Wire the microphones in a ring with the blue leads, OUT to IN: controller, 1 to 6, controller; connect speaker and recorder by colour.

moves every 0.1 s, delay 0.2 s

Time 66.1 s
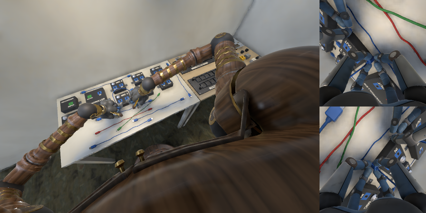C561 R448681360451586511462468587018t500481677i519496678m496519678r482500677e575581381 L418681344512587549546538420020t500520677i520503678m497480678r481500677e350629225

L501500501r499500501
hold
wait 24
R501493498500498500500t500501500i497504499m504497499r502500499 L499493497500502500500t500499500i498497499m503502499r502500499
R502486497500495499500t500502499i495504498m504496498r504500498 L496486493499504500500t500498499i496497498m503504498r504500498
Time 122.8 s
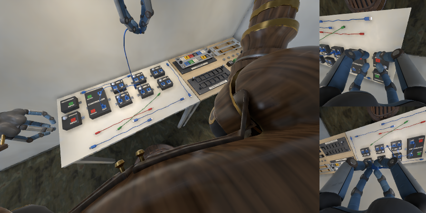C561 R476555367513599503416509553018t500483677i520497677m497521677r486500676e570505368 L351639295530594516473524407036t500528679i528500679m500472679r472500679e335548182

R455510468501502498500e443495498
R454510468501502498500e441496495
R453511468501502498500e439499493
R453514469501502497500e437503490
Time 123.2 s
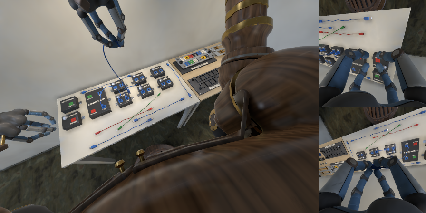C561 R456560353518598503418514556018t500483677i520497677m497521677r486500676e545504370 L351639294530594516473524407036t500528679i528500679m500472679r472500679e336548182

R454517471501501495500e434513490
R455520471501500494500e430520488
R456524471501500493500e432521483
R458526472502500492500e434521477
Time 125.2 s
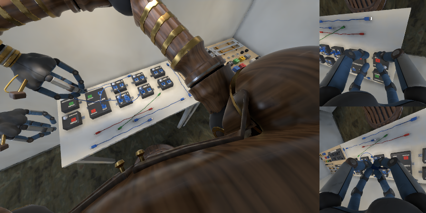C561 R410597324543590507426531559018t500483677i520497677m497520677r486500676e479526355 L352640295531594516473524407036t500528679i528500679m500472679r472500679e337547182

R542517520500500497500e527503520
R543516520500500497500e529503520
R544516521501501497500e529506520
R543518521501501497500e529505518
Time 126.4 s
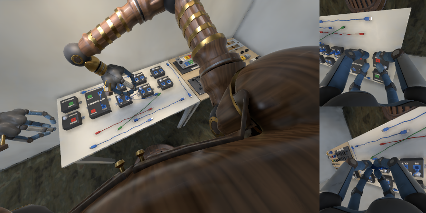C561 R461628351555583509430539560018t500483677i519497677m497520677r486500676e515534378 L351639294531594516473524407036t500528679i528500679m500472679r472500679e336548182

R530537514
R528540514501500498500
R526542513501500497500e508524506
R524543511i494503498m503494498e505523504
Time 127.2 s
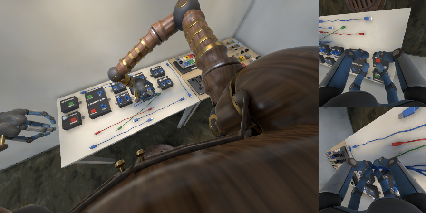C561 R485663363562578510434545560017t500483677i519497678m497520677r486500676e526553384 L351639294530594516473524407036t500528679i528500679m500472679r472500679e336547182

R516519507498499505500 L529509514494500512500
R512509505496498509500m504494498 L538512518492500515500
R507502502494497514500i494503498r501500500 L543513520491500517500e490495571
R503498500493497518500t500501500e548491502 L544514521491500518500e490520577
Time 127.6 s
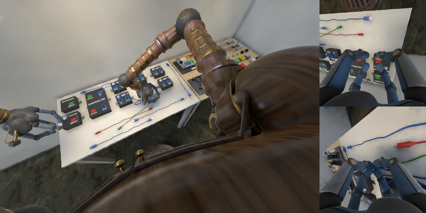C561 R493676367561579509433545560016t500484677i519497678m496520677r487500676e532561385 L358643298520597510471516406036t500528679i528500679m500472679r472500679e334542192

R500496499493497519500i493503497 L540514519492500517500e493529575
R499496498493496519500m504493497 L535512517493500515500e501518576
R498496497493496518500i493503497r501500500 L534512516493500514500e510506581
R499497498493496518500t500501500 L534512516493500514500e518504584
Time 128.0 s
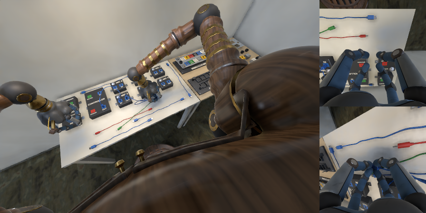C561 R493677367540592503421533552015t500485677i519497678m496519678r487500676e551557386 L375649306494600497470495405036t500528679i528500679m500472679r472500679e330545223

R499498498493496519500 L534512516493500514500e524507582
R499498498493497519500i493503497 L534512516493500514500e530510580
R498498498494497518500m504493497r501500500 L534512515493500513500e537513576
R497498497495496518500i492504497 L533513515493500513500e540515570
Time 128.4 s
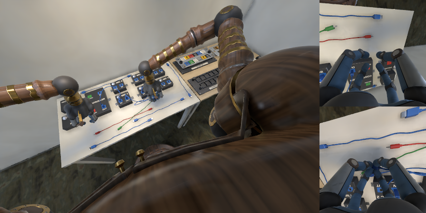C561 R491676366514599495411515544013t500486677i518497678m496519678r488500676e573559383 L388655313473595486472479406036t500528679i528500679m500472679r472500679e336548258

R497498496495496519500 L533513516493500513500e545518566
R497498497495496520500t500501500r502500499 L534514516493500514500e552519564
R497499497495496520500 L535516516493501515500
R496499497496497519500 L533514515494501513500e557519550
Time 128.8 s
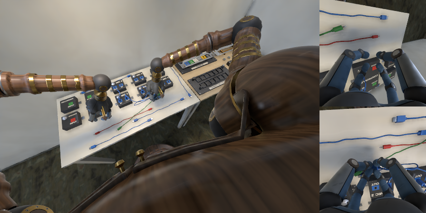C561 R488675365487598486408493539013t500486677i518496678m496519678r488500676e594565376 L402660320455586476479463409036t500528679i528500679m500472679r472500679e354554289

R496499497497497516500t500501499m504492496 L527511512495500511500e553509540
R497499498498498511500 L517507508496500508500e542501528
R498499498499499506500 L508504503e521500513
Rm505492497 L502502500
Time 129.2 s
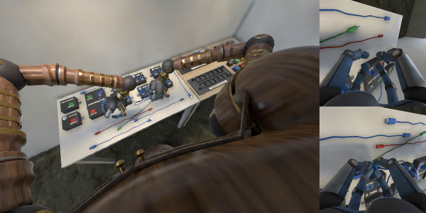C561 R485675364462590479411470534013t500486677i518496679m495519678r489500676e609577365 L415667327438572468487451414036t500528679i528500679m500472679r472500679e378562311

Rt500501500
L499499499500500500500
Ri492504496
hold
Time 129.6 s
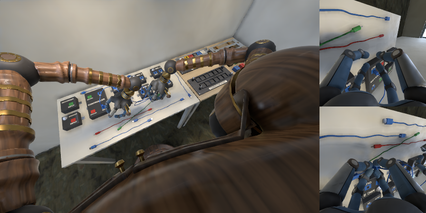C561 R485675363457587478412466534012t500486676i518496679m495518679r489500676e612580363 L418668328436569467489449415036t500528679i528500679m500472679r472500679e383562315

hold
hold
L498492502
L496484507
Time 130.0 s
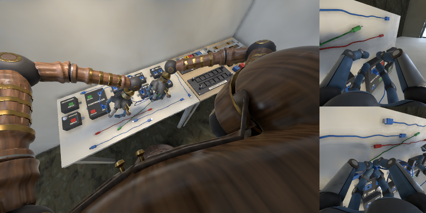C561 R485675364457587478412466534012t500487677i518496678m495518679r489500676e612579363 L418668328436569467489449415036t500528679i528500679m500472679r472500679e383562315

L493477511
L492473513e502472499
L494478510e507469501
L497486506e508479502
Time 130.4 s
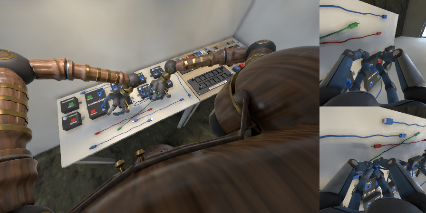C561 R485675364457587478412466534012t500487677i518496678m495518679r489500676e612579363 L416662331436569467489449415036t500528679i528500679m500472679r472500679e382558314

L498494502
hold
hold
hold
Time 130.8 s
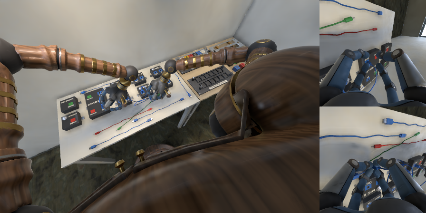C561 R485674364457587478412466534012t500487677i518496678m495518679r489500676e612579363 L414654335436569467489449415036t500528679i528500679m500472679r472500679e384547315

hold
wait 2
L499499498
hold
hold
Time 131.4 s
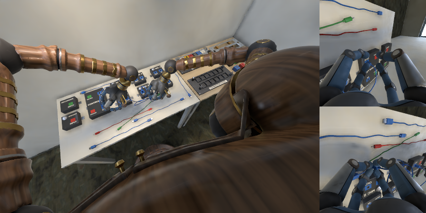C561 R485675364457587478412466534012t500487677i518496678m495518679r489500676e613579363 L414655335436569467489449415036t500528679i528500679m500472679r472500679e384547315

hold
L500498492
L500496484501500499500
L494491475502500496500
L485488468504500493500
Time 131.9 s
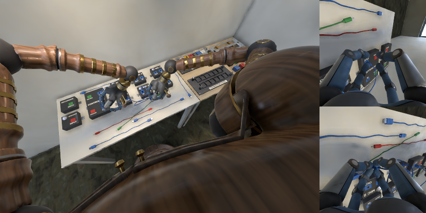C561 R485675364457587478412466534012t500487677i518496678m495518679r489500676e613579363 L414654334436569467489449415036t500528679i528500679m500472679r472500679e384547314

L475488468505500490500e460471464
L468489472506500488500e457466455
L466488475506499487500e454471446
R500499499 L468489477506499487500e455479442
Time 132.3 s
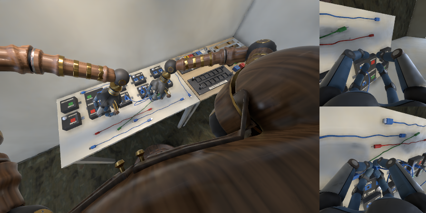C561 R485674363457587478412466534012t500487677i518496678m495518679r489500676e613579363 L408650322443577471484455412036t500528679i528500679m500472679r472500679e371539303

R499497499 L468491478506500488500e459484439
L468491479506500488500e463486435
R499495499500500499500 L469491479506499488500e467489432
R499489499501500498500 L469491479506499489500e472491430
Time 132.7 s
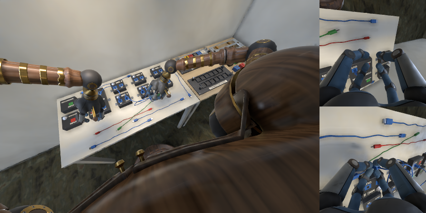C561 R485674364457587478412466534012t500487677i518496678m495518679r489500676e613579363 L395646312459589479476468408036t500528679i528500679m500472679r472500679e352527278

R499486499501500498500 L469492479506500489500e477494428
R498485499501500498500 L469492479506500488500e482496426
R498481500501500497500 L468492479506500488500
R498476501502500496500 L468492479506500488500
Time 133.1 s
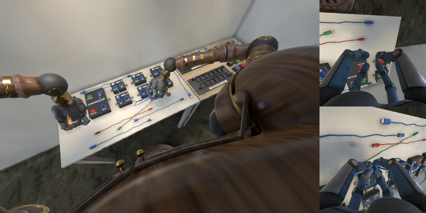C561 R485670364459588478412467534012t500487677i518496678m495518679r489500676e612575364 L382643304475596488472481406036t500528679i528500679m500472679r472500679e339522246

R498474501502500496500 L469492480506500488500e499500433
R496469501502500496500 L474493483505500491500e501504446
R496464502502500495500 L482495488504500494500e497520458
R495462503503500494500 L491498493502500496500e496521475
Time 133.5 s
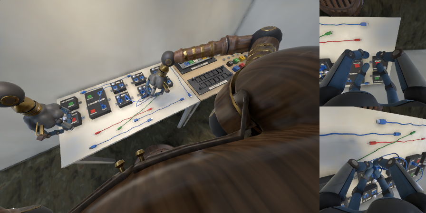C561 R484661365463591481410471533012t500487677i518496678m495518679r489500676e610567367 L369640296494600497470495405036t500528679i528500679m500472679r472500679e336522213

R494462504503500494500e479463509 L497499497
R493462505503500493500
R492462507503500493500
R492462507504500493500
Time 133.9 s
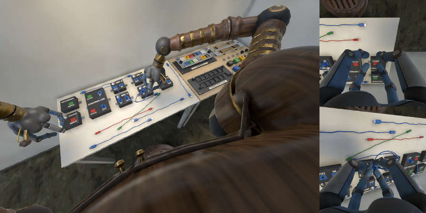C561 R482644367471595485408477532012t500487677i518496678m495518679r489500676e603551371 L364638293500600501469501405036t500528679i528500679m500472679r472500679e336528200

R492462507504500493500e474464504
R491462507504499493500
R490462507503499493500
R491465507503500493500e476486505
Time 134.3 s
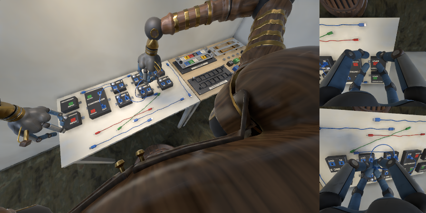C561 R479628370482598491406486531012t500487677i518496678m495518679r489500676e593536373 L364638292500600500469500405036t500528679i528500679m500472679r472500679e335527200

R493468506503500493500e480493506
R495477505503500495500e483495505
R498486503502500497500e489494502
R500493501
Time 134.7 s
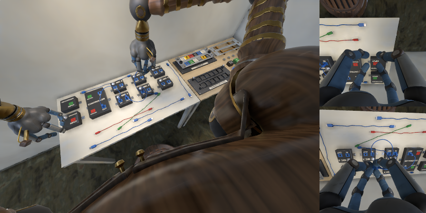C561 R475612373493600496405494530012t500487677i518496678m495518679r489500676e584527374 L364638293500600500469500405036t500528679i528500679m500472679r472500679e336527200

hold
hold
hold
hold
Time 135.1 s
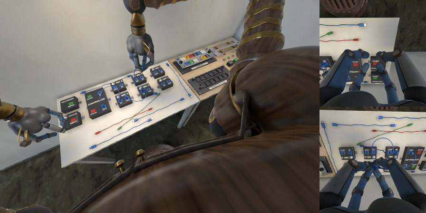C561 R474608375495600497405496530012t500487677i518496678m495518679r489500676e581525374 L364638293500600500469500405036t500528679i528500679m500472679r472500679e336527200

hold
L502499500
R502499500
hold
